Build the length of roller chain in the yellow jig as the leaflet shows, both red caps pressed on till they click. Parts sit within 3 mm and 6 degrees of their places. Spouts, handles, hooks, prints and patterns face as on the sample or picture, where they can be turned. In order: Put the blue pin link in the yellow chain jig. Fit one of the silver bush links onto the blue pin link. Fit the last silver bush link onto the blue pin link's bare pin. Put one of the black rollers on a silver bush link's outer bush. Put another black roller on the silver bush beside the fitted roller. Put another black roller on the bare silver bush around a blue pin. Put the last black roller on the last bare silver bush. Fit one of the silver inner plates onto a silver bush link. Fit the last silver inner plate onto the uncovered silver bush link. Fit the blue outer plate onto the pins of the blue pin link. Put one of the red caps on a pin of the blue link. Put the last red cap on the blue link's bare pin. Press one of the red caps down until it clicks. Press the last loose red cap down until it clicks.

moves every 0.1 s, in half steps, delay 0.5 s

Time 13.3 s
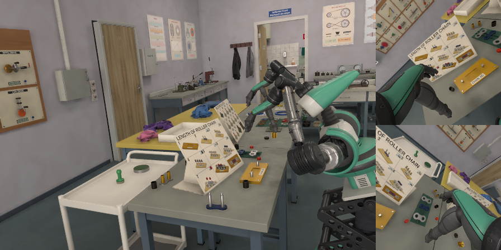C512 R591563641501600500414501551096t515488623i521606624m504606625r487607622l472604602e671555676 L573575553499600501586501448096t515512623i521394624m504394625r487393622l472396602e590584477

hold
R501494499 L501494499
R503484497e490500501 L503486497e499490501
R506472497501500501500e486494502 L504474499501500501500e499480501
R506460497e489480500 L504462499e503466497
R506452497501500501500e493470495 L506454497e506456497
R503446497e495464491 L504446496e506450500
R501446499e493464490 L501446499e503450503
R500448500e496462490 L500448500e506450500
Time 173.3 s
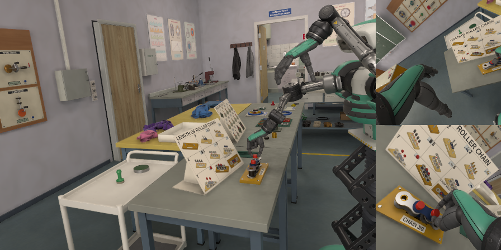C512 R574619592500600502409499541009t516530624i516563625m507545562r490543556l478542551e642551652 L591519502499600500598501483096t515512623i521394624m504394625r487393622l472396602e639530440

R500508500
hold
hold
hold
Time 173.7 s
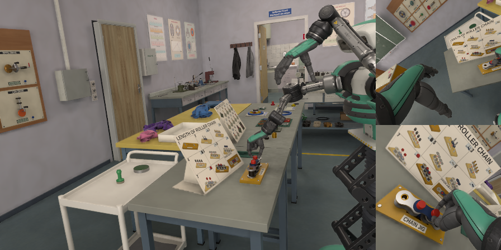C512 R574621592500600502409499541009t516530624i516563625m507545562r490543556l478542551e642552651 L591519502499600500598501483096t515512623i521394624m504394625r487393622l472396602e639530440

Rt500506499i500495499
R500498500t501500500i500499500
Rt500499500i500501500
R500496500t500498500i500501500
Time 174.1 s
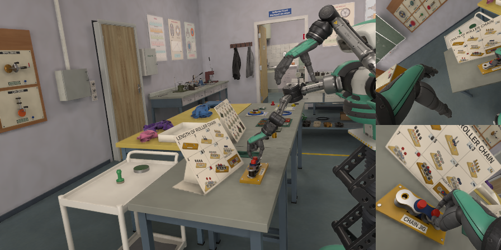C512 R574622592500600502409499541009t516530624i516563625m507545562r490543556l478542551e642552651 L591519502499600500598501483096t515512623i521394624m504394625r487393622l472396602e639530440

R500492500t500498500i500502500
R501484501500500503500t500498500i500503500
R504482502495502513500t499494500i500507500m500499504r500498504l500499503
R504482502491502525500t499494500m500499506
R506484500489502532500m499500507r500498507l501498506e523502528
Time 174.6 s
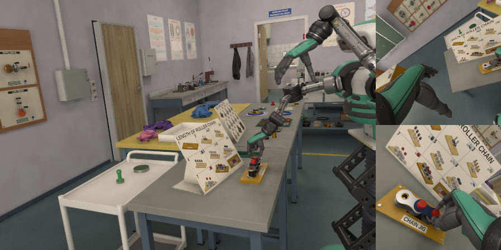C512 R574622592500600502409499541011t516529624i515565626m507545562r490543556l478542551e642552651 L591519502499600500598501483096t515512623i521394624m504394625r487393622l472396602e639530440

R507484502489502535500m499500506l501499503
R507484502490504534500m500500505r500500504l500500503
R506488500492504529500m500500502l500500502
R503492500495502518500m500500502r500500502
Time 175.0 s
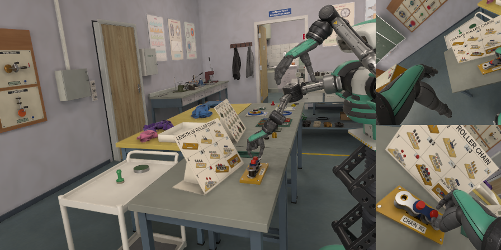C512 R574619592495600500409495541018t516524624i515570626m507544565r490542558l478541552e645552654 L591519502499600500598501483096t515512623i521394624m504394625r487393622l472396602e639530440

Rm500500502
Rr500500502l501500501
hold
hold
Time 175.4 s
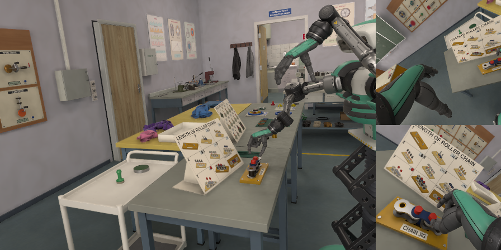C512 R574616592472596493413477544022t515521624i515573626m506544572r490541564l478540557e649554659 L591519502499600500598501483096t515512623i521394624m504394625r487393622l472396602e639530440

Rt504501500i500503500m500500501
Rt527514498i500523499m499502517r500498505l500500501
Rt547535486i503547490m497527545r499509534l500500516
Rt547554469i507555479m497579544r494551553l493520540
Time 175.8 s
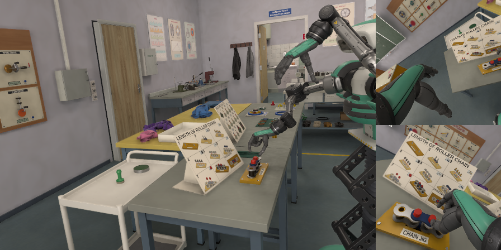C512 R574615592466594492415473545022t515521624i515573626m506544574r490541566l479540559e650554659 L591519502499600500598501483096t515512623i521394624m504394625r487393622l472396602e639530440

Rt521562457i509540479m499599513r493596529l483563537
Rt495550462i508521485m501580480r494587500l478578509
Ri505509492r498549482l486558487
Rt491509495i501500500m501510491r500513491
Rt497494506i494478517m499482513r501494504l500504497
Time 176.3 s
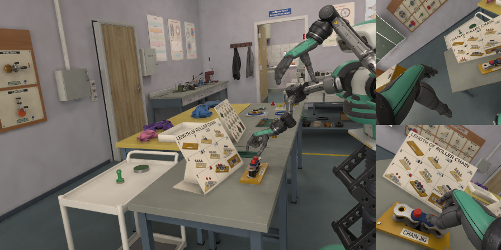C512 R574615592467594492415473545024t554543618i516608621m504556610r489542590l479538570e650554659 L591519502499600500598501483096t515512623i521394624m504394625r487393622l472396602e639530440

Rt494479512i491445527m499427520r502457516l503479513
Rt484466511i493422519m501399486r505415497l511442511
Rt472458502i498434505m503420455r506417460l518425480
Rt472465495m503466454r505451451l515446461
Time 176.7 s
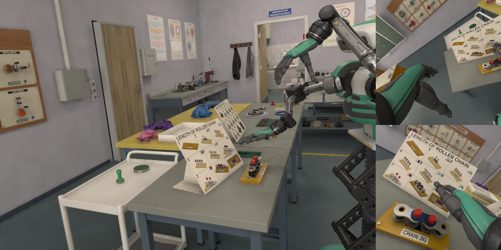C512 R574615592467594492415473545029t561601575i526639602m504652604r483638605l458617591e650554659 L591519502499600500598501483096t515512623i521394624m504394625r487393622l472396602e639530440

Rt481477494l510480465
Rt489487498i500495499m500499493
Rt495497497r500500494l501499494
R501502499t497498498m500500499l500500496
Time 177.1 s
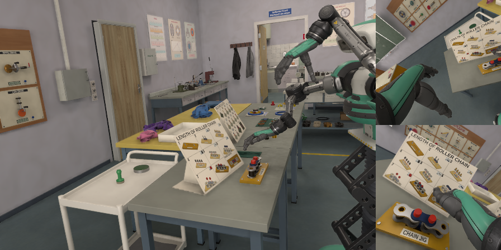C512 R574615592467594492415473545000t547576588i516572629m504559610r486568614l466575604e650554659 L591519502499600500598501483096t515512623i521394624m504394625r487393622l472396602e639530440

R503508497
R506514497
R504514499
R503512500
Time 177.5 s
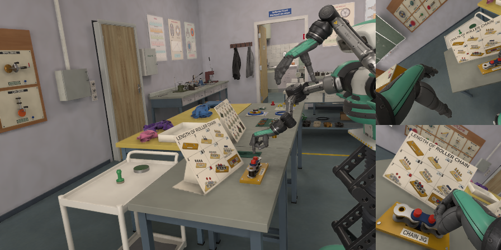C512 R574615592467594492415473545000t523546583i517549625m506543575r490540570l478538563e650554659 L591519502499600500598501483096t515512623i521394624m504394625r487393622l472396602e639530440

R500508500
R500504500
hold
R500502500
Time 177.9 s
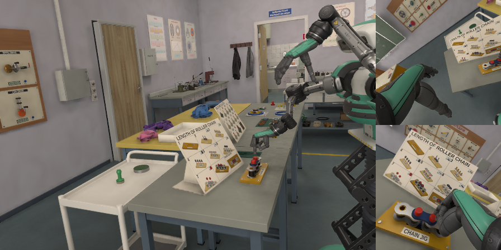C512 R575617592467594492415473545000t521545581i517548625m506543574r490540566l478538560e650556659 L591519502499600500598501483096t515512623i521394624m504394625r487393622l472396602e639530440

R500504500
R500510500
R499514501
R497518500e497502497
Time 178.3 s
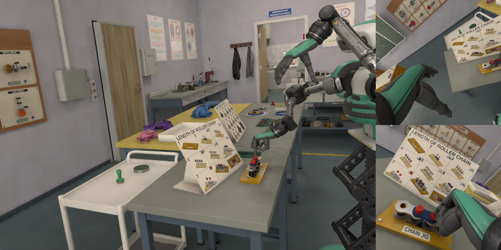C512 R575618592467594492415473545000t521545581i517548625m506543574r490540566l478538560e650556658 L591519502499600500598501483096t515512623i521394624m504394625r487393622l472396602e639530440

R499526499e496504496
R500528500
hold
Ri500502501
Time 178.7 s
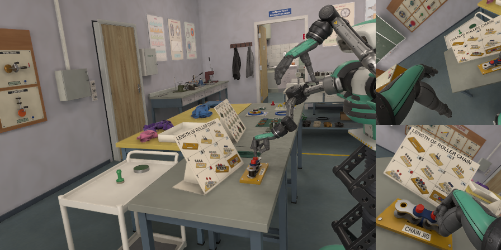C512 R575619592466594492415473545000t521545581i517547624m506543574r490540566l478538560e650557658 L591519502499600500598501483096t515512623i521394624m504394625r487393622l472396602e639530440

hold
Ri499503501
hold
hold
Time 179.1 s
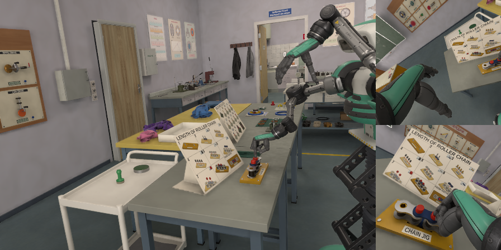C512 R574620592465593492415472545000t521544581i517546624m506543574r490540566l478538560e649557658 L592519501499600500598501483096t515512623i521394624m504394625r487393622l472396602e639530440

R500518500500498494500i499504501
R501510499499498493500
R501498499499498493500
R501486499i499505501
R499478496
R496478490i500502501
R488484473i500501500
R480490458i500499500e469496466
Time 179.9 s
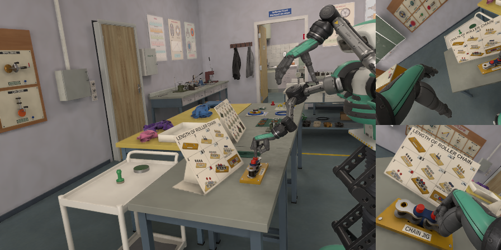C512 R575620592468594492414474544000t521544581i517548624m506543574r490540566l478538560e649556658 L591519502499600500598501483096t515512623i521394624m504394625r487393622l472396602e639530440

R476498451i500499500
R479506457
R488514473
R495512488
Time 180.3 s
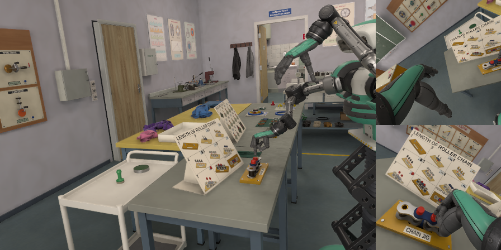C512 R574616589468594491414475544000t521544581i517549625m506543574r490540566l478538560e648555657 L591519502499600500598501483096t515512623i521394624m504394625r487393622l472396602e639530440

R500512497
R501514499
R500518500
R497520500
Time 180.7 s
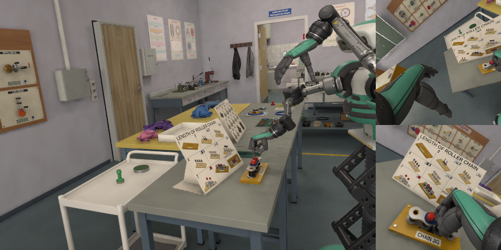C512 R570617581469595492414475544000t521544581i517547624m506543574r490540566l478538560e642556650 L591519501499600500598501483096t515512623i521394624m504394625r487393622l472396602e639530440

R497522500
R499526499
R499528499
hold
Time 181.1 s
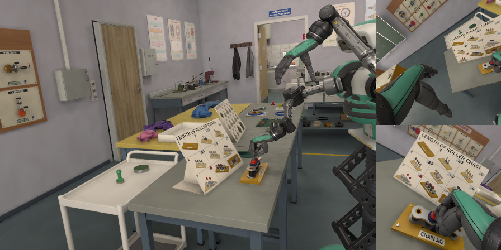C512 R570620580468594491414475544000t521544581i517547624m506543574r490540566l478538560e642558649 L591519502499600500598501483096t515512623i521394624m504394625r487393622l472396602e639530440

Ri499503501
hold
Ri499504501
Ri499505502
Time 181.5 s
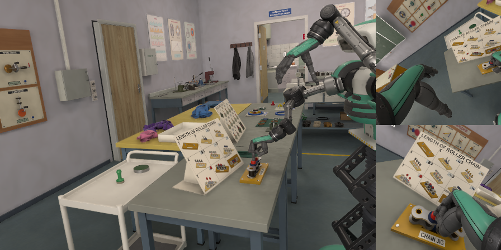C512 R569620581467594492414474544000t521544580i518545624m506543574r490540566l478538560e643559648 L592519502499600500598501483096t515512623i521394624m504394625r487393622l472396602e639530440

hold
R499522499
R501516499502502496500i499506502
R501504499i499504501e496494498
R501494499i499504501e496488501
R500482500
R501470501i500500501
